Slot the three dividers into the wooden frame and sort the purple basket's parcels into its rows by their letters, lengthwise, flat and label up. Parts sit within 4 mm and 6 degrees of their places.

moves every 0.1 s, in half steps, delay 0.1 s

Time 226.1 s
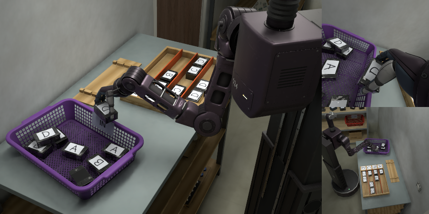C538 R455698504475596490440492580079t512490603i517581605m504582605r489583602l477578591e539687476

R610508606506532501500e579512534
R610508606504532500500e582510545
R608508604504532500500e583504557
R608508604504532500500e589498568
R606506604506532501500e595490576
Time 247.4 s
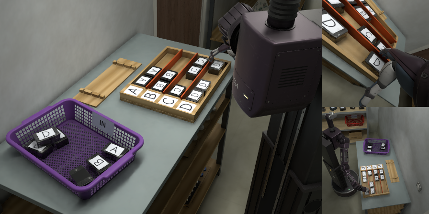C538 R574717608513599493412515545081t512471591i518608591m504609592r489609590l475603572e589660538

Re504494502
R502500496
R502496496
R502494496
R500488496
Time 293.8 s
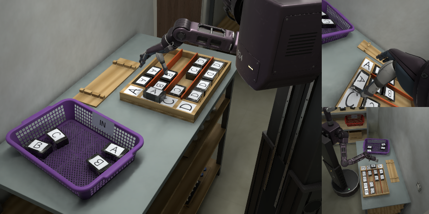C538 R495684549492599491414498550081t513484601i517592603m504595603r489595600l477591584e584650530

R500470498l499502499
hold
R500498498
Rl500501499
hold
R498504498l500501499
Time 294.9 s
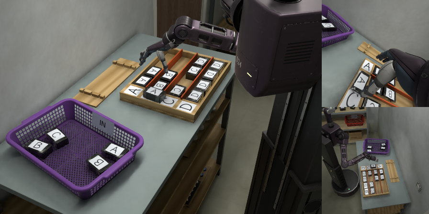C538 R495686549491599488414498550081t513484601i517592603m504595603r489595600l476592583e585652532

R500552498e500548498
R500544498l500501499e500546500
R500544498l500501499e500546502
R498536498e497544506
R498524498e497536506
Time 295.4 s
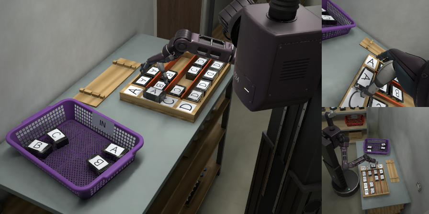C538 R495698550491599488414498550081t513484601i517592603m504595603r489595600l477590584e585663532

Re497518506
Rl499502499
hold
hold
Rl500502498
R498504498
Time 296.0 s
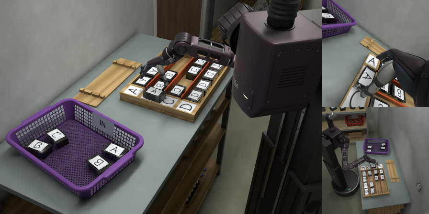C538 R495700550491599488414498550081t513484601i517592603m504595603r489595600l476591583e585668533

R498512498
R498522498
R498526498498502500500l499502499
R498524500
R498516500
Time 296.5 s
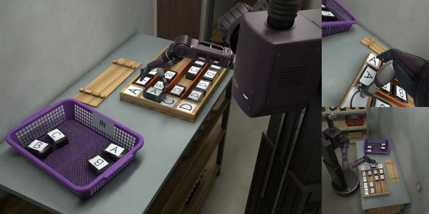C538 R494703550491599488414498550081t513484601i517592603m504595603r489595600l477591584e585669531

Rl500501499
hold
Rl500501499
hold
Rl499502499
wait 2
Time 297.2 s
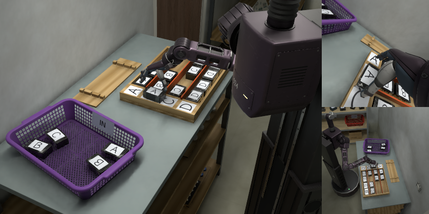C538 R494705550491599487414499551081t513484601i517593603m504595603r489595600l477591584e584669531

R498518498l500501499
R498536500502498500500
R500546500l500501499
R500540500502500500500
R500526498l499502499
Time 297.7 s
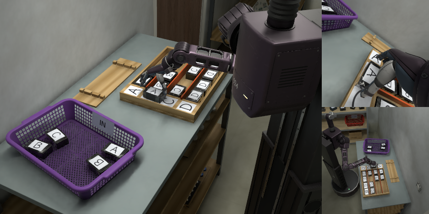C538 R494710550491599488414498550081t513484601i517593603m504595603r489595600l477591584e584670529

hold
Ri501502499
Rl500501499
hold
Rt499506503i500492503m500495503r500494502l500493505
hold
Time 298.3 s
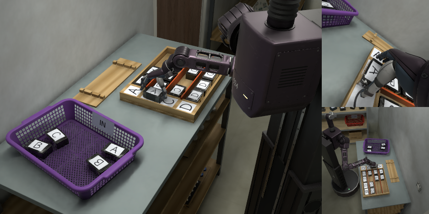C538 R494714550491599488414498551081t513484601i518592603m504595603r489595600l477591583e584671528

Rt500506503m500495502r500494502
Rt500505502i500496500m500494501l500496502
Rt500504501m500495500r500494500l500495502
Rt500499500i500503499m500495500l500495502
Rm500496500r500495500l500495502
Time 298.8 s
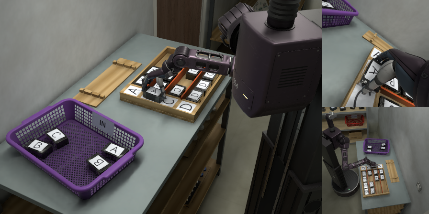C538 R494714550491599488414498551081t513490603i518583605m504586605r489587602l477581590e584671528

Rm500495500r500494500l500495501
Rm500495500l500495500
Rm500495500r501500500l500497500
Rt500503501i500497501m499500500r500499500l499504499
Rt500509503i500494502l499510497
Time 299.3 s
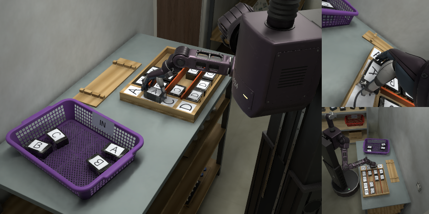C538 R494714550491599488414498551081t513487602i518587605m504581605r489581602l478569593e584671528

Rt500515504i500492502m500498500r500498500
Rt500517504i500492502m501495500r500497501
R498492500t499515503m501494500r501496501
R498478502t499515503i499493501m500493500
R496468516500508500500m500493500
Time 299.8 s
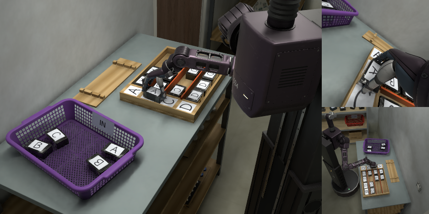C538 R494713550491599488414498551079t514491604i518583606m503582605r489582602l477578590e584671528

R496468540500520498500t498515503r500497500
R494478574498534496500i500494501
R491488608496546496500
R490494630496556496500
R492494638496562496500
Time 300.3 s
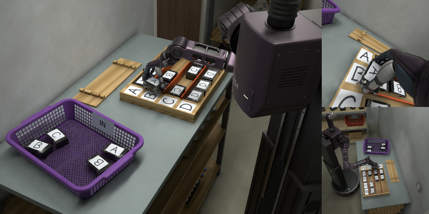C538 R493708563491599488425501566079t513491604i518582606m503581605r489581602l477579590e579671532

R496492636494566495500
R499492629494566497500
R506494619494566497500
R511494608496564498500
R518494598496564498500
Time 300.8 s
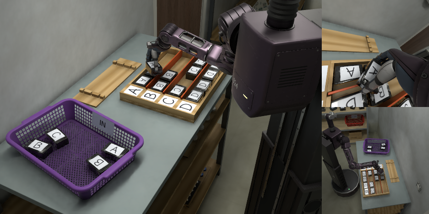C538 R493707594488599488466507594079t513491604i518582606m503581605r489581602l477579590e562670539

R523494589496564498500
R530494580494566499500
R533494572494566501500
R532496564496560502500
R529500553496552502500
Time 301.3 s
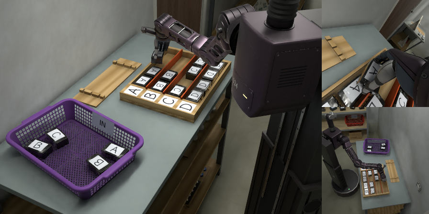C538 R498706615483598490518513598079t512491604i518582606m503581605r489581602l477579590e548664545

R522510539498538500500
R514528524498524500500
R507532509500512498500
hold
hold
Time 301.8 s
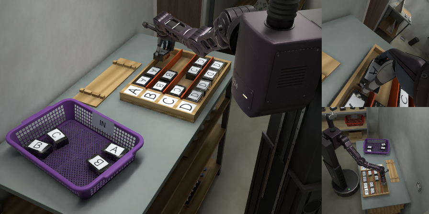C538 R502710624480598493544516588079t512491604i518582606m503581605r489581602l477579590e539657549

hold
hold
hold
R502510496500500502500
R505522494500498504500t499514503i499494501m501494500r500496501
R505532494498498504500
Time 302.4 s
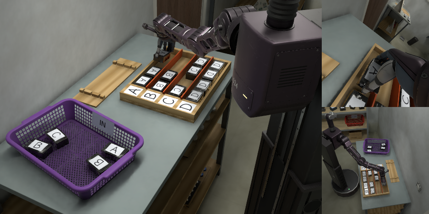C538 R503712624480598493545515588079t512491604i518582606m503581605r489581602l477579590e539657548

R502532496
R500530498
R500526496
R500514496
hold
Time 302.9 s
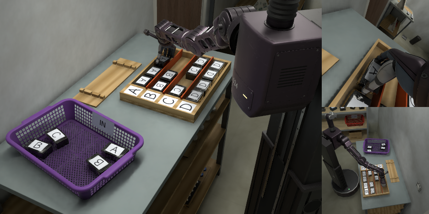C538 R503719624479597492544517588079t512490604i517582606m504581605r489581602l477579590e536656549

hold
hold
hold
hold
R503496494
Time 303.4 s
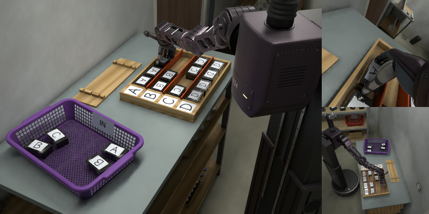C538 R503720624479597492544517588079t512490604i517582606m504581605r489581602l477579590e536656548

hold
hold
hold
R499498494t499510502i500496500m500495500r501498500l499500500
R499500492t500503501i500499500m500498500r500499500l499500500
R497500490t500499499i500501500m500501500r500501500l500501500
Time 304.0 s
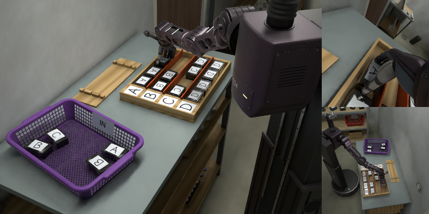C538 R503720623479597492544517588079t512490603i517582606m504581605r489581602l477578590e537656548

R497498490t500497498i500503500m500504500r500503500l500503499
R497494492t500495497i500505499m500506500r500504500l500505498
R499486494t500492496i500509496m500513497r500512497l499512493
R503468494t500497498i500508496m500510497r500511497l499512493
R511450495t500500501i500506497l499510494
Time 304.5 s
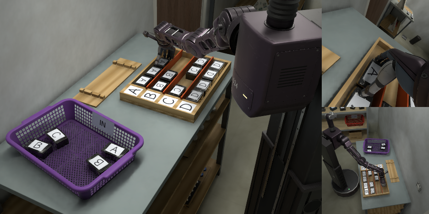C538 R502719622479597492544517588081t513484600i517588605m503589605r489587602l477584588e537658547

R535448496500500498500t500502501i500505497e548508505
R561460494501500494500
R588476487499500490500
R603490477499500488500
R602496462499500490500i501504498e608518483
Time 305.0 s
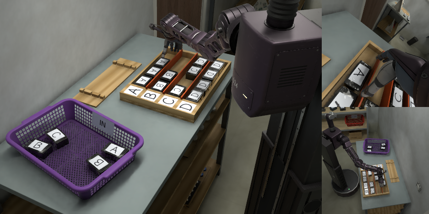C538 R512710621482598492544515588081t513485601i517591604m503595602r489595599l476593582e550661547

R596500448501498490500l500499500e637486496
R593500433499498490500e652454506
R597502420499498490500i500504498e651438500
R598502412497500492500e634440486
R592502409497500492500e615446474
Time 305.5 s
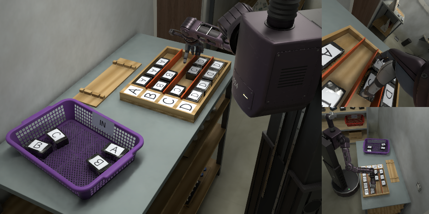C538 R536710609490599493545511589081t513485601i518591603m503595602r489595599l476592582e581658545

R577502420e590458469
R557502440498500496500l500500501e563470472
R534502461e536482482
R516500480
hold
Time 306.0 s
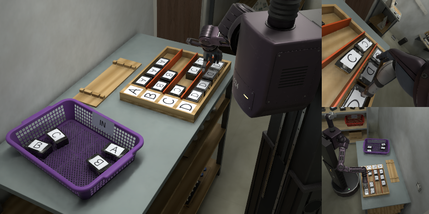C538 R554710593495600492545510589081t513485601i518591603m503595602r489595599l476593582e601648538

hold
hold
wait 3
R496500500
hold
hold
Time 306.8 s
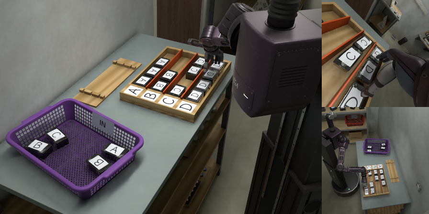C538 R554710592495599491545510589081t513485601i518592603m503595602r489595599l476592583e601648538

R498500498
hold
Ri500503498
R498510498500500498500
R500530498
R500540498500498498500
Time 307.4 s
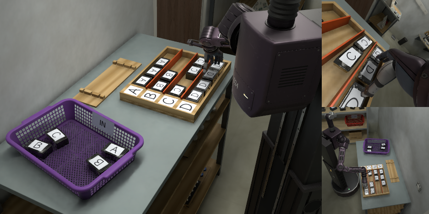C538 R554711593495600491545510589081t513485601i517592603m503595602r489595599l476592583e601649538

R502536498
R500522498
R498510496
hold
R497500494
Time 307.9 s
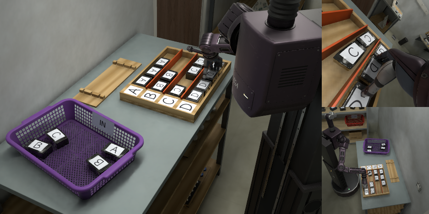C538 R554718593496600491545510589081t513485601i517592603m503595602r489595599l476592583e599652537

R497498494
R496494496
R498486498i500503498
R498476498
R498468498
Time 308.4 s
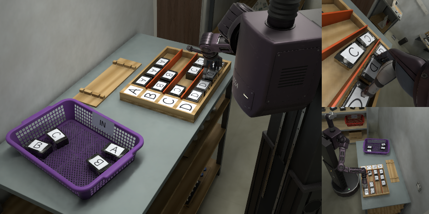C538 R554717592496600491545510589081t513485601i517592603m503595602r489595599l476592583e599652537

R498466496
R498474496e505482509
R498484498
hold
hold
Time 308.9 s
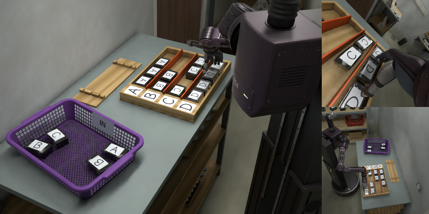C538 R554711592496600491545510589081t513485601i517592603m503595602r489595599l476592583e601648538

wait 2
R502518500
R504536502500502500500
R504542502
R502530500
R500516496
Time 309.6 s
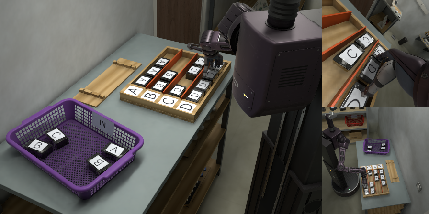C538 R554716593496600491545510589081t513485601i517592603m503595602r489595599l476592583e600651538

R498504496
R497500494
R497498494i501503498
R496496496i501503497
R498490496i501504496
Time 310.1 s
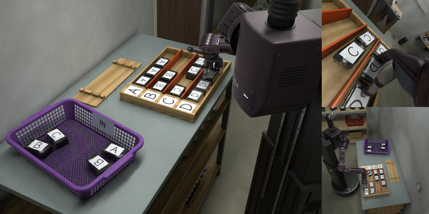C538 R554718592496600491545510589081t513485601i517593603m503595602r489595599l476592583e599652537

R498480498i500501498
R500472498i499500500
R498468498i500499501
R498470498i500499501
R498478498
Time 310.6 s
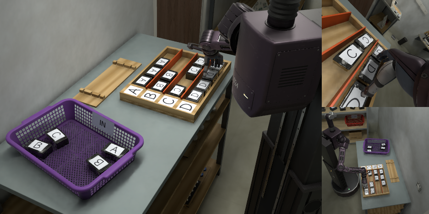C538 R554714592496600491545510589081t513485601i518595601m503595602r489595599l476592583e600650537

hold
hold
hold
hold
R502498496500490500500t500492496i500512492m500512492r500511493l499508493
R507498493500478500500t500486491i500514490m500511492r501511493l498512489
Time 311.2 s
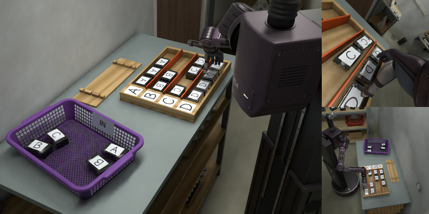C538 R554711592496600491545510589081t513485600i518595601m503595602r489595599l476592583e601649538

R515498492498460500500t499488492m500511492
R521498492498450500500t499493494r500506495e537486474
R525496495498440500500t500497497e538500460
R524496497498436500500m500501499e533514451
R524496499498434500500e527512457
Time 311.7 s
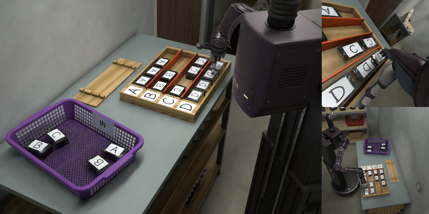C538 R559711591499599489511511599081t512471591i518608591m503608593r489608590l475603573e608646533

R526496503498434500500e520510466
R527496511500434500500e512508477
R528496517500436498500e503506488
R528498525498434498500e494508501
R529496533498434498500e480512514
